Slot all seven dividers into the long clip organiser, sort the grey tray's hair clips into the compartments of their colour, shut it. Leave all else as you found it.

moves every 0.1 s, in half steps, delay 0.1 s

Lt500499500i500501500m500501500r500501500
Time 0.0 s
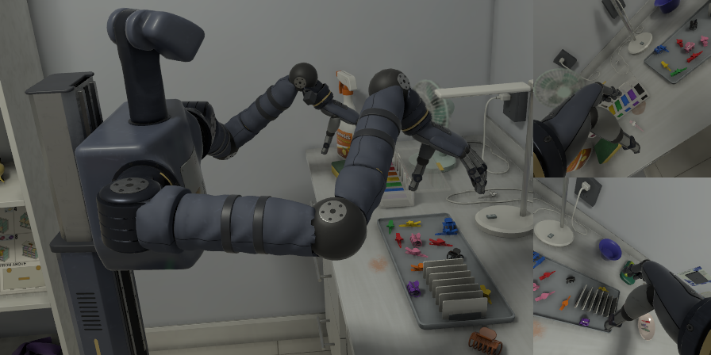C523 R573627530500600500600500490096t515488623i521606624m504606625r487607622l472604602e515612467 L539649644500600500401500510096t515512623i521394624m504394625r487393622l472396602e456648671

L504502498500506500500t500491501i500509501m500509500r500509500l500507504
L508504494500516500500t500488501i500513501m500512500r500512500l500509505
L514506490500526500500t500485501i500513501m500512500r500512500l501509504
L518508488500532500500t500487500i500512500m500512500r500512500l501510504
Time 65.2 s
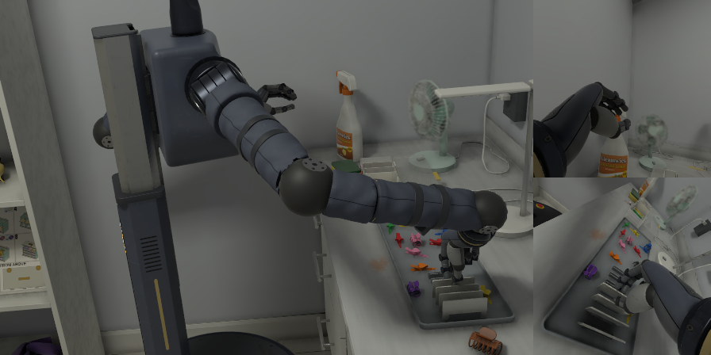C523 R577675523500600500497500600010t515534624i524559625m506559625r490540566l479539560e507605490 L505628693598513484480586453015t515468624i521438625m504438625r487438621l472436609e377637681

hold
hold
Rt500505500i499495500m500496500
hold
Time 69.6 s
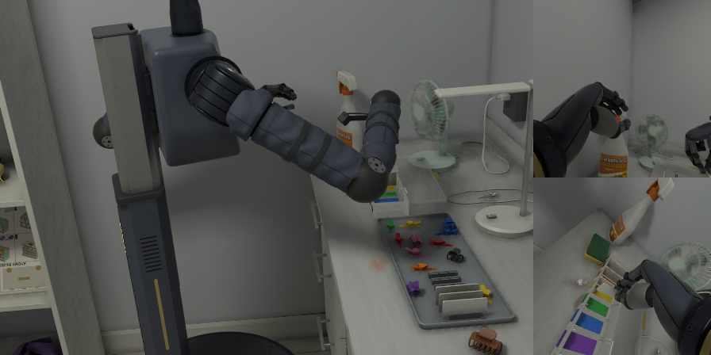C523 R562662650510599506503494600000t515541625i523553626m506554625r490542556l478542551e538630549 L505628693598513484480586453015t515468624i521438625m504438625r487438621l472436609e377637681

hold
R500498498500500500500
hold
hold
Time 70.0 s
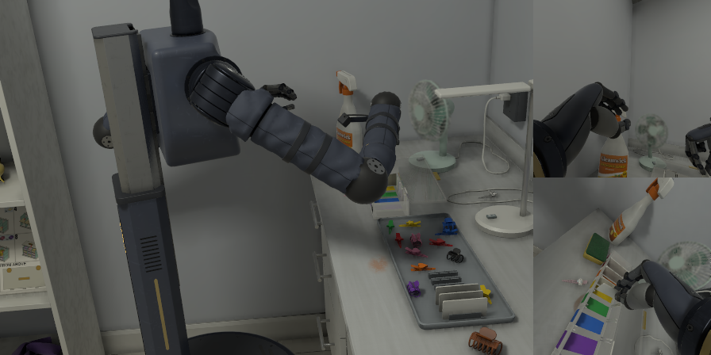C523 R563662650510599506504493600000t515541625i523553626m506554625r490542556l478542551e537630548 L505628693598513484480586453015t515468624i521438625m504438625r487438621l472436609e377637681

hold
R500500500500502502500
R500502498500504504500
R500504498500504504500
R500506498
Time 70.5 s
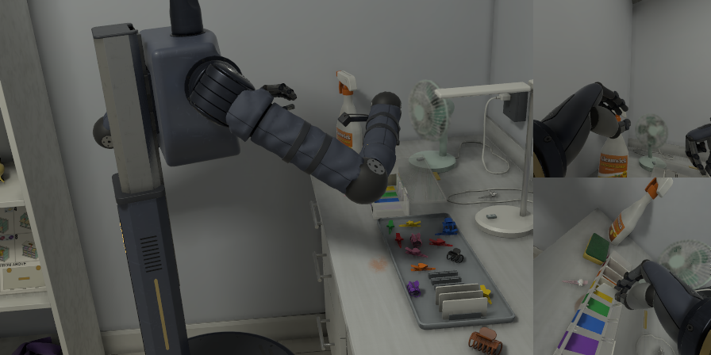C523 R562662650508599506506494600000t515541625i523553626m506554625r490542556l478542551e537630548 L505628693598513484480586453015t515468624i521438625m504438625r487438621l472436609e377637681

R500508500
R500510500
R500508500
R498506500500500502500
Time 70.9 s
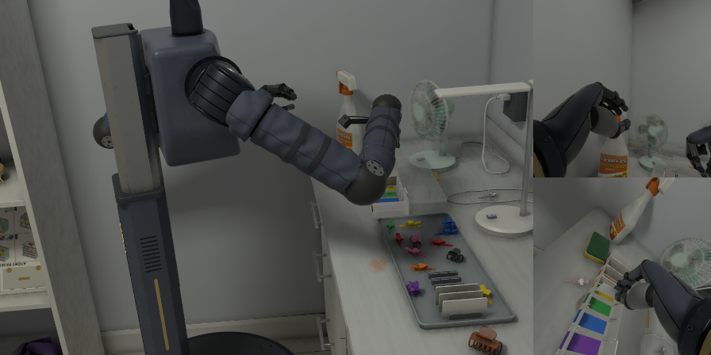C523 R562664650508600506506494600000t515541625i523553626m506554625r490542556l478542551e537631548 L505628693598513484480586453015t515468624i521438625m504438625r487438621l472436609e377637681

R500506500500500504500
R502506500500500506500
R502504500500500506500
R502506500500500504500
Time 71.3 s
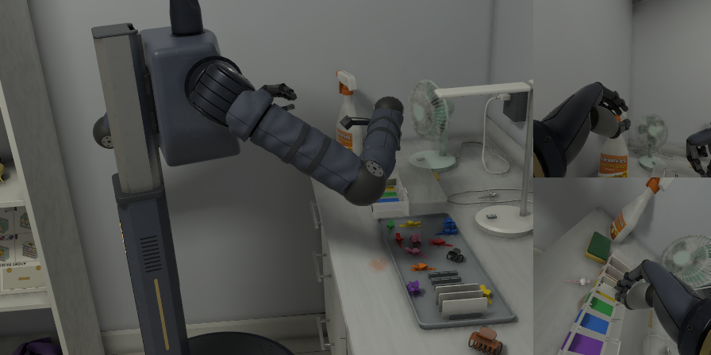C523 R562665650504600506507494600000t515541625i523553626m506554625r490542556l478542551e537631549 L505628693598513484480586453015t515468624i521438625m504438625r487438621l472436609e377637681

R502506500500500504500
R500502500500500502500
hold
hold
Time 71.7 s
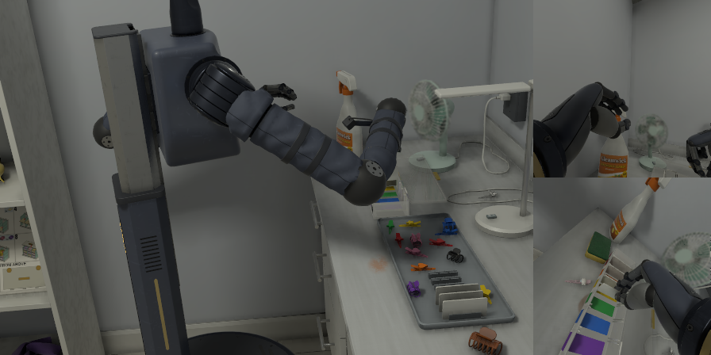C523 R563666650502600506507494600000t515541625i523553626m506554625r490542556l478542551e536631549 L505628693598513484480586453015t515468624i521438625m504438625r487438621l472436609e377637681

hold
R502508500498500504500
R504518502496500508500t502511496i499494497m499494497r499501500
R504526502498498508500
R500528502
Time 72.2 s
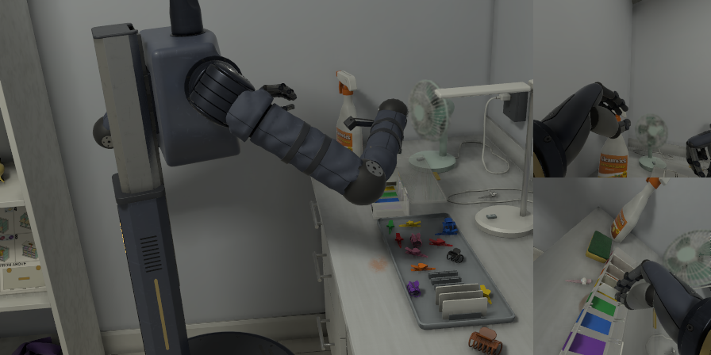C523 R563668650500600505507496600000t515541625i523553626m506554625r490543556l478542551e537631550 L505628693598513484480586453015t515468624i521438625m504438625r487438621l472436609e377637681

R500526500500500500500
R500522500
R500518500
R500512500
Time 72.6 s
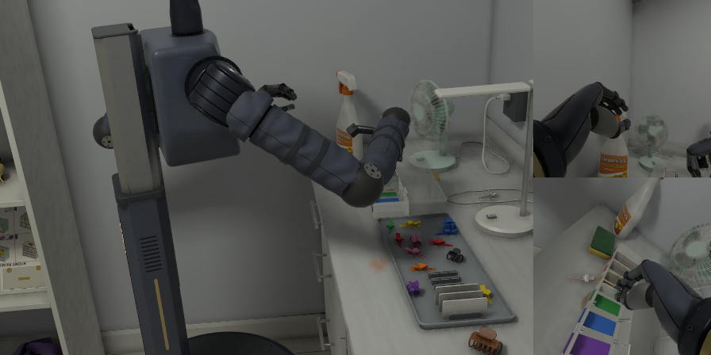C523 R563673650498600504506496600000t515541624i524553625m506554625r490543556l478542551e535633551 L505628693598513484480586453015t515468624i521438625m504438625r487438621l472436609e377637681

R500506500
hold
hold
R500502500t501506498i500497499m500498499
R500498500t500501500i500501500m500500501
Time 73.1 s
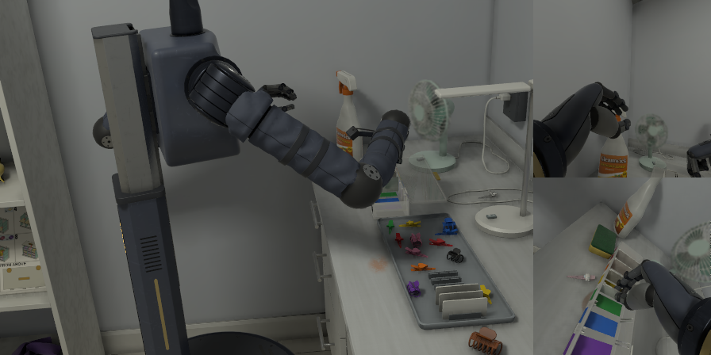C523 R563675650498600505506496600000t515540624i524553625m506554625r490543556l478542551e535634551 L505628693598513484480586453015t515468624i521438625m504438625r487438621l472436609e377637681

R500492500t500499500i500502500m500502500
R500482500t500497500i500503500m500503500
R500464498t500497500i500504500m500504500
R502452490t500497500m500503500
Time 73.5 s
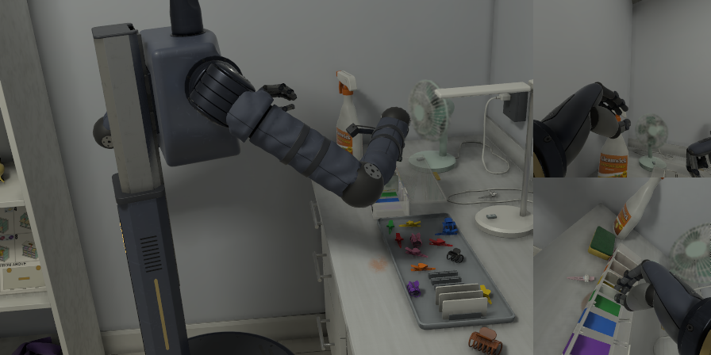C523 R563672650498600504506496600003t515538625i524556625m506556625r490543556l478542551e535633551 L505628693598513484480586453015t515468624i521438625m504438625r487438621l472436609e377637681

R505456458t500497500r500499502l500499501
R509470426498498500500i500501500r500498506l501498505
R510484402i500501500r500499504l500499504
R510494396r501497504l500500504
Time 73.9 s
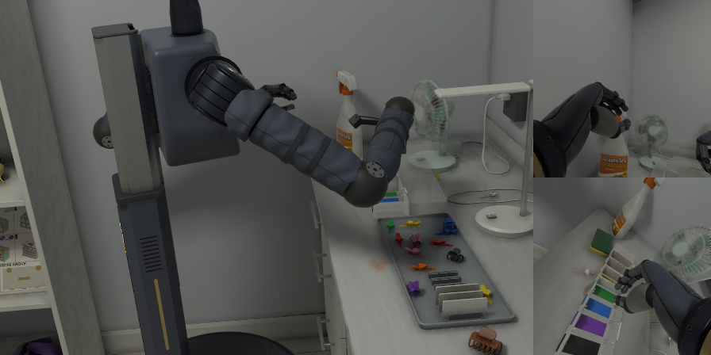C523 R564664639498600504506496600009t514535625i524558625m506559625r490541560l478540554e536630543 L505628693598513484480586453015t515468624i521438625m504438625r487438621l472436609e377637681

R510498394500498500500r501498504l501499504
R510500396498496500500
R512500394m500501500r500500502l501499503
R512498394498498500500r499501501
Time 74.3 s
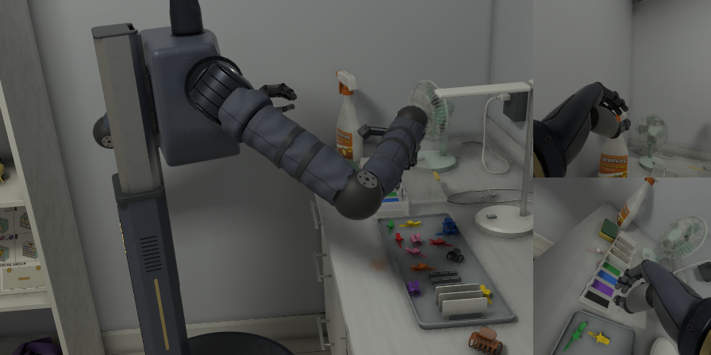C523 R567663616499600503504497600009t514534625i524559625m506559625r491539565l479539558e531626525 L505628693598513484480586453015t515468624i521438625m504438625r487438621l472436609e377637681

R512498394r499501501l500500501
R510498396498496500500e467464435
R510500396e465460437
R512500394
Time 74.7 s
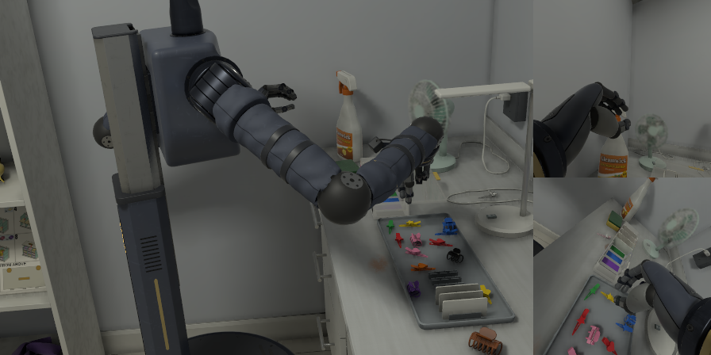C523 R569663593499600502502498600010t514534625i524559625m506560625r490540566l479539560e523620509 L505628693598513484480586453015t515468624i521438625m504438625r487438621l472436609e377637681

R512500394498498502500
R512498394
R512498394498498500500
R512500394
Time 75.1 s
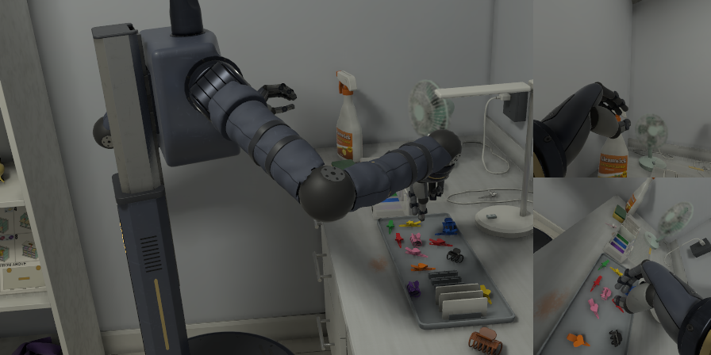C523 R572662570499600502501498600010t514534625i524559625m506560625r490540566l479539560e515612498 L505628693598513484480586453015t515468624i521438625m504438625r487438621l472436609e377637681

R510500396498498500500
R510498396498496500500
R512498394
R512500394498498500500
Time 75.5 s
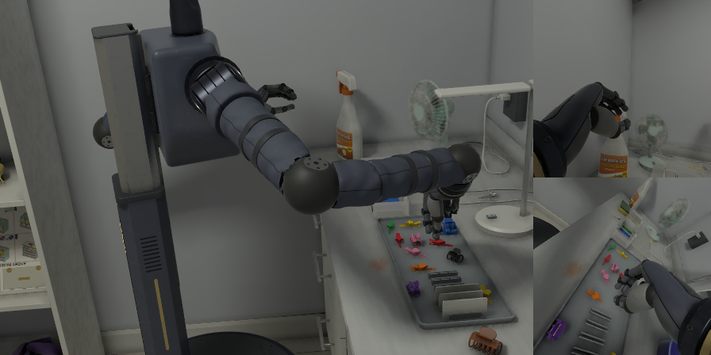C523 R574662548499600501499499600010t514534625i524559625m506560625r490540566l479539560e508605491 L505628693598513484480586453015t515468624i521438625m504438625r487438621l472436609e377637681

R510500396498498500500
R510500400498498500500
R509506414498498500500
R507514434498498500500
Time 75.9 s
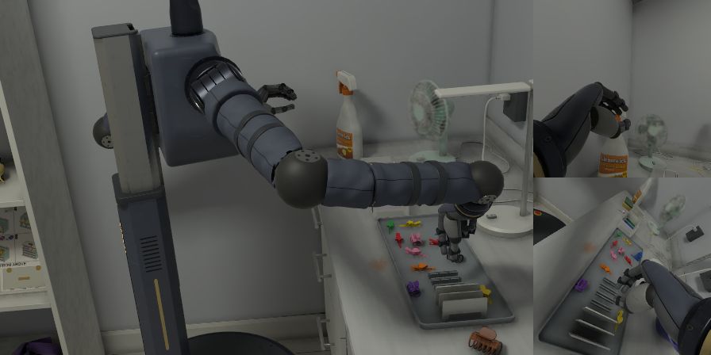C523 R576662525500600501498499600010t514534625i524559625m506560625r490540566l479539560e505601488 L505628693598513484480586453015t515468624i521438625m504438625r487438621l472436609e377637681

R505526460
R502532482
R500522494
hold
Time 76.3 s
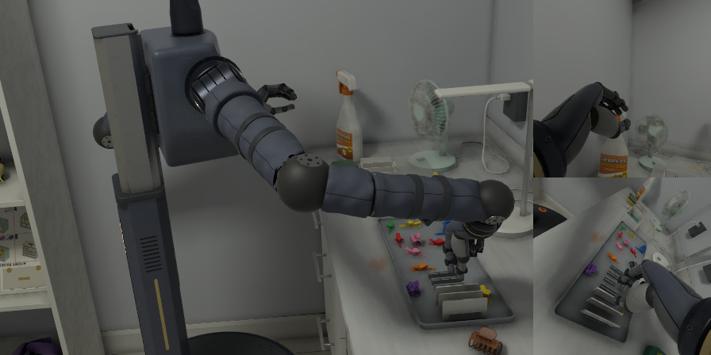C523 R577668518500600500497500600010t514534625i524559625m506560625r490540566l479539560e506603489 L505628693598513484480586453015t515468624i521438625m504438625r487438621l472436609e377637681

hold
hold
R500500500
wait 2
R500512500e506500502
R500524500
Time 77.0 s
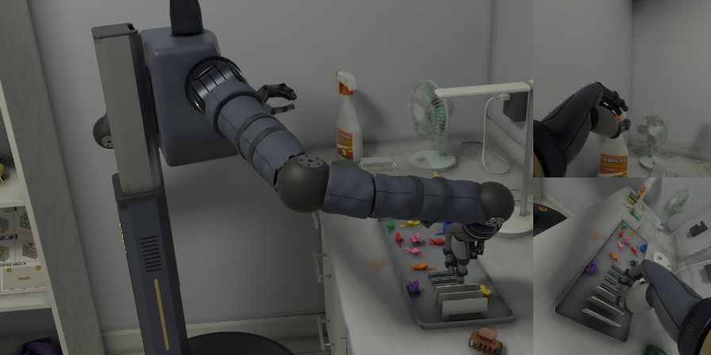C523 R577668518500600500497500600010t514534625i524559625m506560625r490540566l479539560e506603489 L505628693598513484480586453015t515468624i521438625m504438625r487438621l472436609e377637681

R500526500
R500522500
R500518498
R500514500
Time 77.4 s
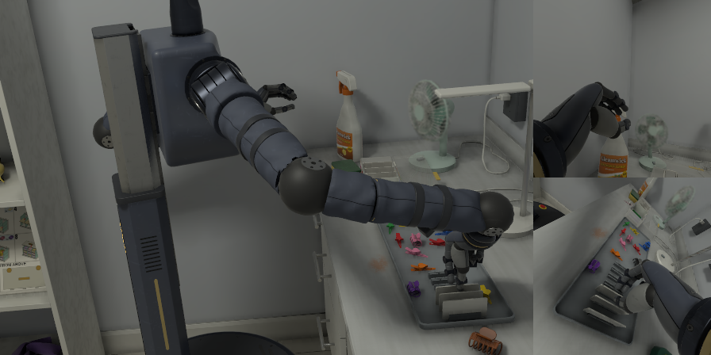C523 R577673518500600500497500600010t514534625i524559625m506560625r490540566l479539560e507605490 L505628693598513484480586453015t515468624i521438625m504438625r487438621l472436609e377637681

R500508500
hold
hold
hold
